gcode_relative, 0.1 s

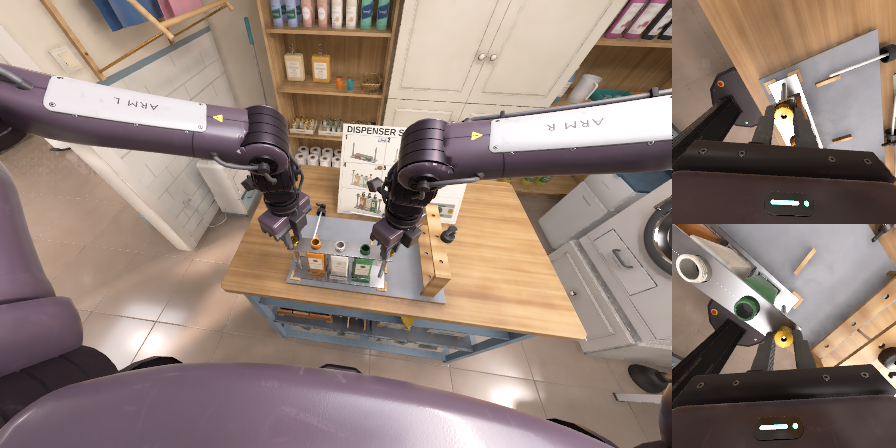R 424 -81 1048, -1 -1 -100, 71 -70 0, 23. L 426 157 1048, 0 0 -100, 88 -47 0, 23. Base. Camera 130 10 1511, 61 8 -79, 13 -99 0

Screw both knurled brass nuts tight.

T1 G91 G1 X-0.3 Y0.3 Z0.0 A0.1 B0.0 C-12.4 S18.6
T2 G91 G1 X0.0 Y0.0 Z0.0 A0.0 B0.0 C-12.5 S17.6
